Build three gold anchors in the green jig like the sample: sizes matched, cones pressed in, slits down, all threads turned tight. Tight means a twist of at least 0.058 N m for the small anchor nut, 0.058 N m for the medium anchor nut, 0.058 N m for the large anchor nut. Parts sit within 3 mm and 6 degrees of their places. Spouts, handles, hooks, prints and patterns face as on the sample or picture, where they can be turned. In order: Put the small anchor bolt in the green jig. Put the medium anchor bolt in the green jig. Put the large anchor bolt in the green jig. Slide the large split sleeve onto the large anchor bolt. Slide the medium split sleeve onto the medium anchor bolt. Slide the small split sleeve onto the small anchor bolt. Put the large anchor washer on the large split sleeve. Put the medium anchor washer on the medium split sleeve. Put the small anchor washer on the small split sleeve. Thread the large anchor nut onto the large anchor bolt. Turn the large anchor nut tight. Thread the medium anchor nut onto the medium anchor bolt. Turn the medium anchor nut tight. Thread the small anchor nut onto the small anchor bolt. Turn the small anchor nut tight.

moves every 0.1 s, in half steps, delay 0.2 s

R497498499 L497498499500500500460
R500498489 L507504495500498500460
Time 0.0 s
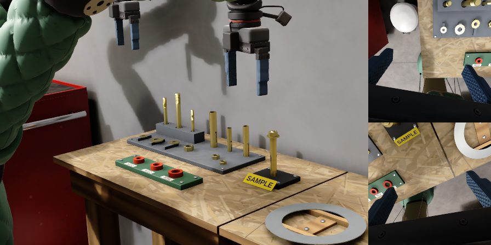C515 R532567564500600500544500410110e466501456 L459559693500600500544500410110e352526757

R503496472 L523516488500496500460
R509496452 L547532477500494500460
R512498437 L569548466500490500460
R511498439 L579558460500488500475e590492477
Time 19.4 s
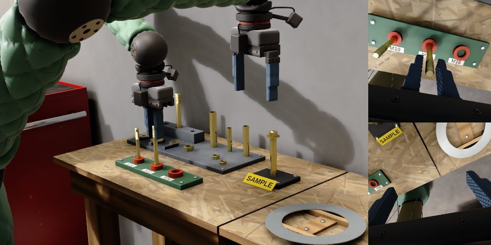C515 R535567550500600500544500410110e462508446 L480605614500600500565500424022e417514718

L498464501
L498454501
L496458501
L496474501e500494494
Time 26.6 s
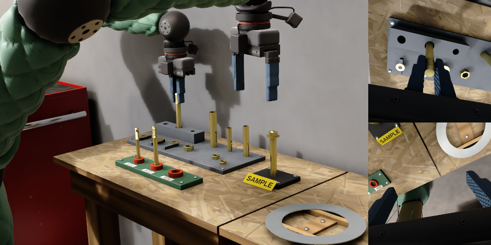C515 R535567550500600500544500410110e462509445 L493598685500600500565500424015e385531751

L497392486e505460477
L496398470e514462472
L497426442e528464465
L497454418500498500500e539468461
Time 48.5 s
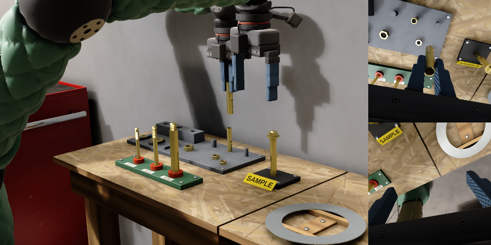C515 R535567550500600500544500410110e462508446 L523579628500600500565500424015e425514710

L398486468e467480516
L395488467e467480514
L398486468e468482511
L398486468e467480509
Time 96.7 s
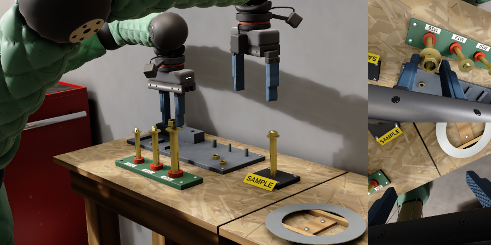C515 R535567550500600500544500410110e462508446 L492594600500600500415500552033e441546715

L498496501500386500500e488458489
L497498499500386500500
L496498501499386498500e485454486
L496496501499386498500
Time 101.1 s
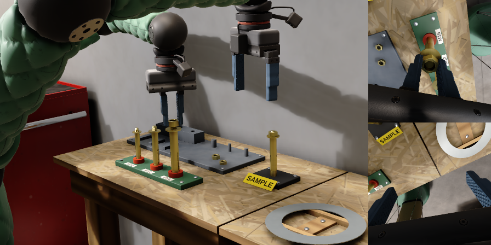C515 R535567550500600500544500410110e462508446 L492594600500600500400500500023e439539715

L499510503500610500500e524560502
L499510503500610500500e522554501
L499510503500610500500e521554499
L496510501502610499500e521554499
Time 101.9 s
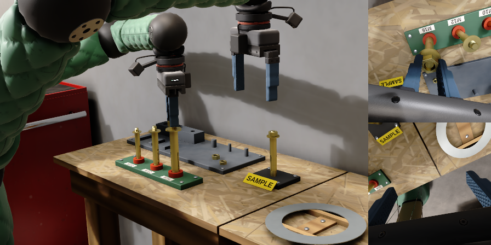C515 R535567550500600500544500410110e462508446 L492594600500600500499500600023e445556715

L496510501500566500500
L498510501500526500500
hold
hold
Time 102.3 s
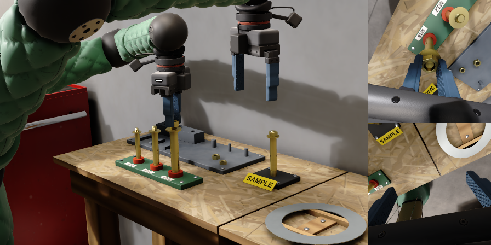C515 R535567550500600500544500410110e462508446 L492594600500600500547500588023e447562715

L496504501
L497500503500500500510
hold
hold
L496500501
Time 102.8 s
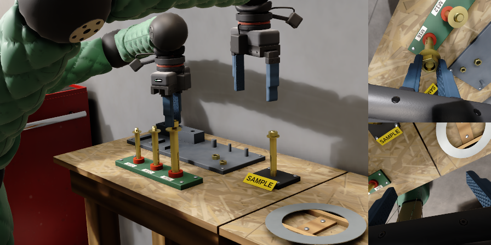C515 R535567550500600500544500410110e462508446 L492594600500600500547500588027e447562715

L496498501499494498500
L496496501499456498500e496482499
L498494501500414500500
L498494501500390500500
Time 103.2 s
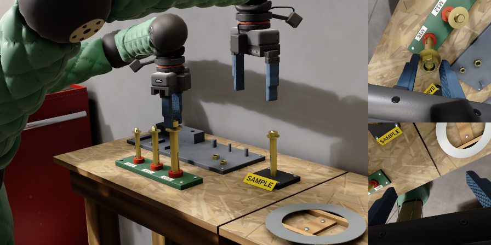C515 R535567550500600500544500410110e462508446 L492595600500600500537500593033e446561716

L498496501500388500500e492468496
L496498501500388500500
L496496501500388500500e489462498
L496498501499388498500
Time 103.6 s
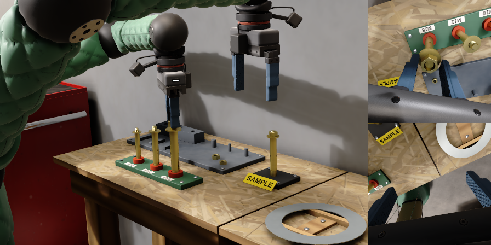C515 R535567550500600500544500410110e462508446 L492594600500600500459500591033e443552716

L498496501499388498500e489460493
L497496499500388500500
L498496501500388500500e490462491
L496498501500388500500e488458489
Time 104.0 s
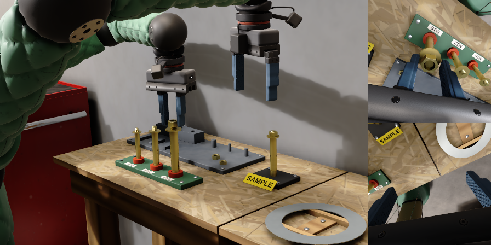C515 R535567550500600500544500410110e462508446 L492594600500600500406500534033e440543715

L496498501499386498500
L496498501500386500500e487456486
L496496501500386500500
L497494499500386500500e485452482
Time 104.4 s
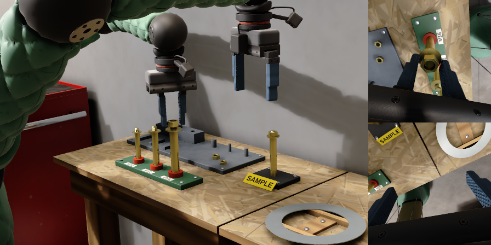C515 R535567550500600500544500410110e462508446 L492594600500600501410500456033e436533713

L498496501499388498500
L498498501499388498500e484452478
L496498501497386499500e481448475
L496496501498388501500
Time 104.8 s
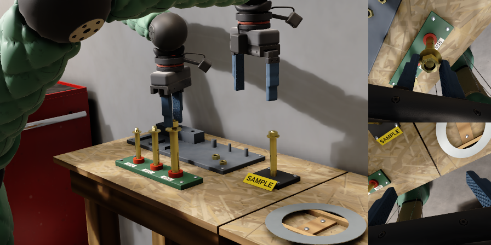C515 R535567550500600500544500410110e462508446 L492594600500600501470501405033e432522710

L496496501500390500500e483450468
L498498501500390500500
L498496501499388498500e477444459
L496496501499386498500
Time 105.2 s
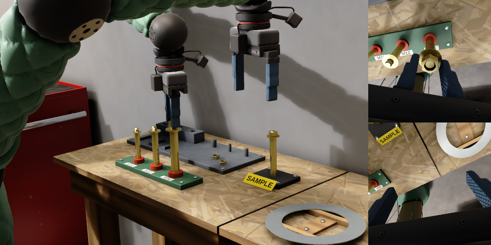C515 R535567550500600500544500410110e462508446 L492594600500600500547500412033e426509704

L496496501500388500500e477442451
L496496501500388500500
L498496501500396500500e479448446
L496498501500434500500
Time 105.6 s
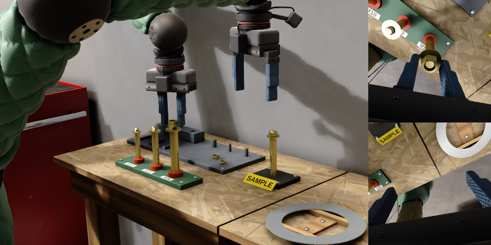C515 R535567550500600500544500410110e462508446 L492594600500600500597500474033e419496695

L496496501499474498500
L496498501
L499498503500500500467
L498498501
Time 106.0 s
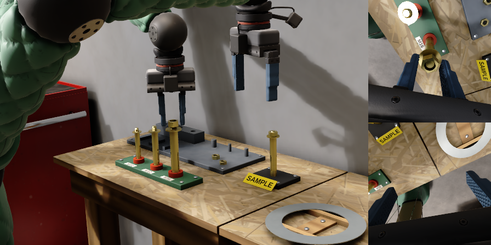C515 R535567550500600500544500410110e462508446 L492594600500600500600500504033e416491690

hold
hold
L496498501499504498500
L496502501499516498500
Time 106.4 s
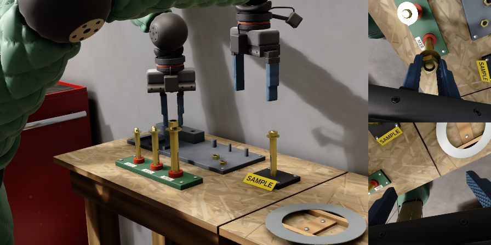C515 R535567550500600500544500410110e462508446 L492594600500600501600500504023e416491690

L498506501500534500500
L498508501500564500500e538548529
L498508501498592501500e544564542
L496508501498608501500e546574547
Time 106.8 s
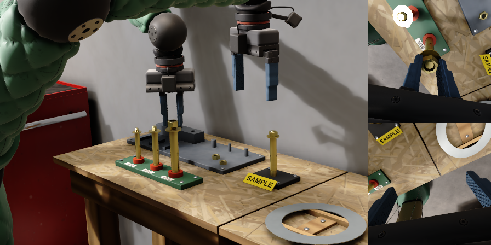C515 R535567550500600500544500410110e462508446 L492594600500600501598500479023e419495694

L496508501500610500500e547578543
L496508501500610500500e545576537
L496508501501612502500e543576534
L496508501501610502500e541574528
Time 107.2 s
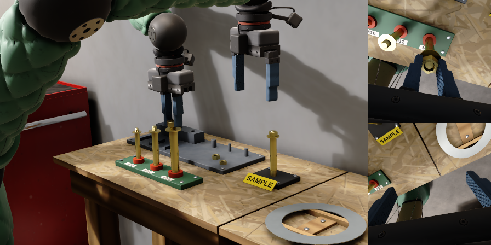C515 R535567550500600500544500410110e462508446 L492594600501600500555500417023e425508703

L496508501501608502500e540572524
L496508501501612502500e539572522
L496508501501612502500e536570519
L496508501500612500500e534568518
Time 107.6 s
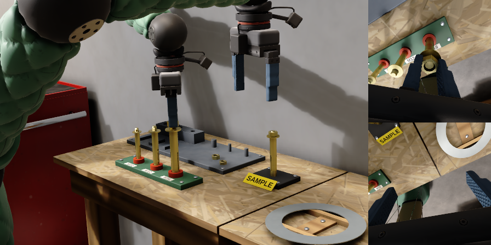C515 R535567550500600500544500410110e462508446 L492594600501600500481500402023e431520709

L497508503502610499500e532566514
L497508503502610499500e531564510
L497508503503610501500e530564508
L497508503503612501500e530562507
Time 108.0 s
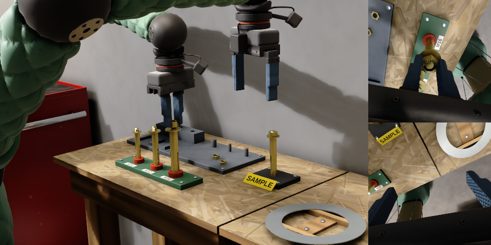C515 R535567550500600500544500410110e462508446 L492594600501600499417500444023e435531713

L497508503502610499500e527560505
L496508501502610499500e525558504
L496510501502612499500e524556502
L499510503502612499500e523556500
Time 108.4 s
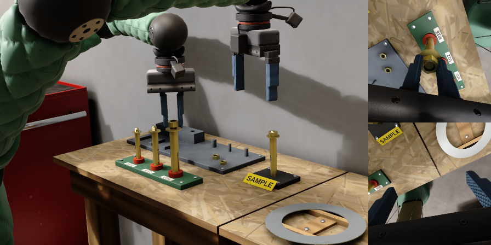C515 R535567550500600500544500410110e462508446 L492594600500600500402500519023e439542715

L499510503502610499500e523556500
L499510503500612500500e522558501
L497510503502612499500e520550497
L497510503502610499500e518550498
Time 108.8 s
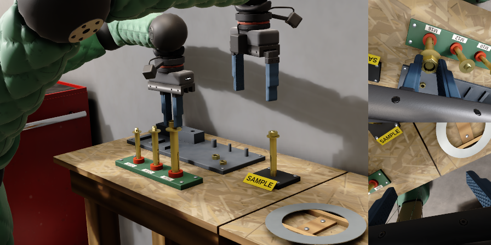C515 R535567550500600500544500410110e462508446 L492594600500600500444500583023e443551716

L498510501502612499500e520550495
L498510501500610500500e518552496
L499510503500604500500e516548497
L497510503500566500500
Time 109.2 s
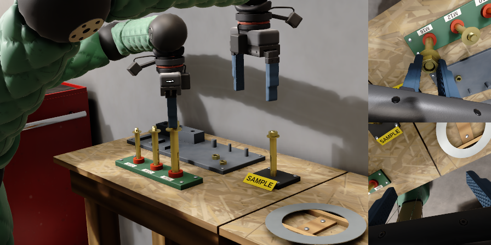C515 R535567550500600500544500410110e462508446 L492595600500600500519500598023e445558715

hold
L498510501500506500500
hold
hold
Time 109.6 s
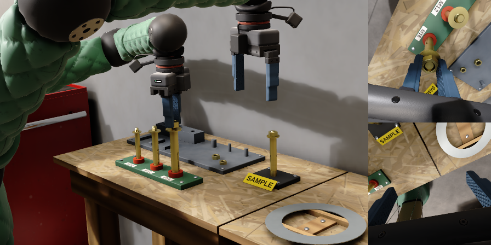C515 R535567550500600500544500410110e462508446 L492595600500600500547500588023e446561715

L496504501
L496500501500500500510
hold
hold
hold
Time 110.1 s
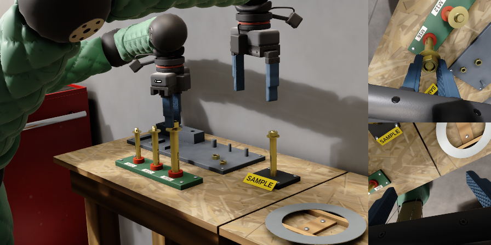C515 R535567550500600500544500410110e462508446 L492595600500600500547500588023e446561715

L497496503500492500500
L498494501500456500500
L498494501500414500500e495476498
L498496501500392500500
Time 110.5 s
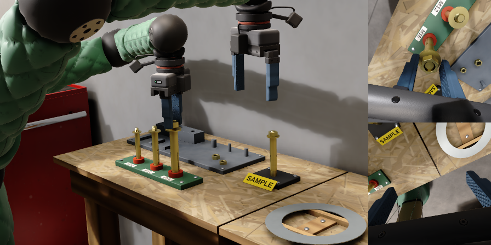C515 R535567550500600500544500410110e462508446 L492595600500600500543500590033e446561715

L496496501499388498500e489464500
L496498501499386498500
L496496501500388500500e490462495
L498498501500386500500
